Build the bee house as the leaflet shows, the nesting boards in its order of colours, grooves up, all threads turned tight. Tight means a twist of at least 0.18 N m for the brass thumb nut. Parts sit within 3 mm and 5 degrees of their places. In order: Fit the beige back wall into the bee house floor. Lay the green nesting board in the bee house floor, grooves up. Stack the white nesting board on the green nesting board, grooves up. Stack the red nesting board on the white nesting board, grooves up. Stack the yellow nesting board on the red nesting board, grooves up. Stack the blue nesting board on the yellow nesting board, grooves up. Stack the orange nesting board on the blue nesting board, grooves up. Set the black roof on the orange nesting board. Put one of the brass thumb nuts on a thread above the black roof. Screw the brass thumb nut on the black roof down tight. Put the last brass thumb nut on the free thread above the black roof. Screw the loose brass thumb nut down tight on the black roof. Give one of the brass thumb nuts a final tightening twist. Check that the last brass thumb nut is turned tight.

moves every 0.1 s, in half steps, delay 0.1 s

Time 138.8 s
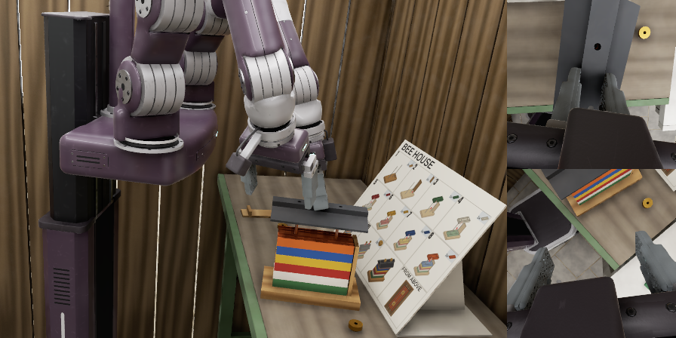C518 R519575448520588543591500458094e481470455 L543591480531595499492502400025e497491525

L498556502
L498548502
L498524502
L498506502
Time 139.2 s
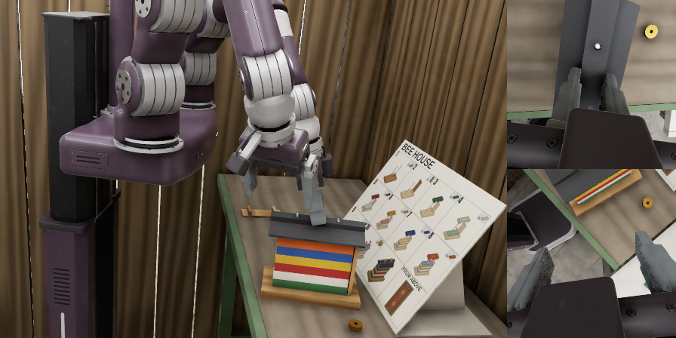C518 R519575448520588543591500458094e481470455 L543599480531595500492502400025e499496522

hold
hold
hold
R498498502500500500460 L498502502500500500540
R498498502500500500460 L498502502500500500540
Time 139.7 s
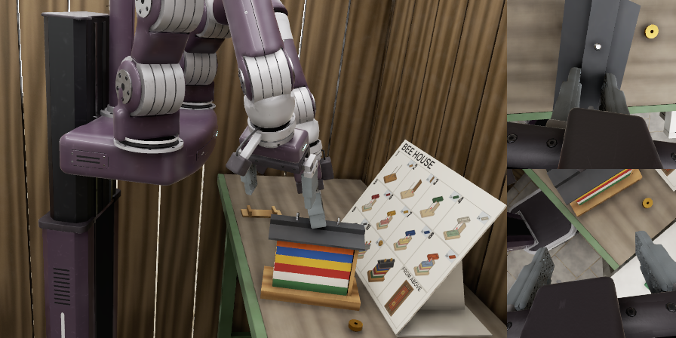C518 R519575448520588543591500458094e481470455 L543601480531595499492502400025e499497522

R500498502500500500463 L498502502500500500540
L500498502500500500536
hold
R497498503
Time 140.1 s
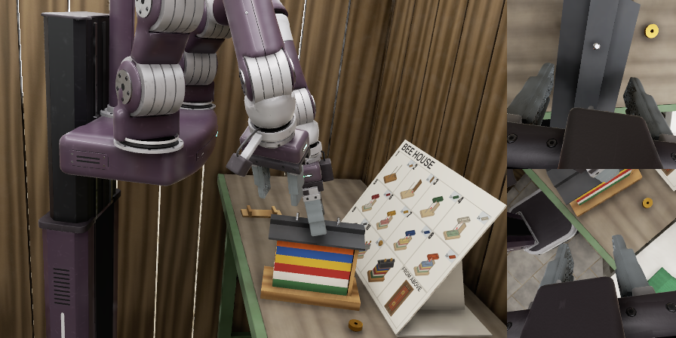C518 R519575448519588543591500458046e481470455 L543601479531595499492502400093e499497522

L492474509
L484434515
R503506523497506497500 L494416536498498498500
R516522561491518494500 L518430567499496496500
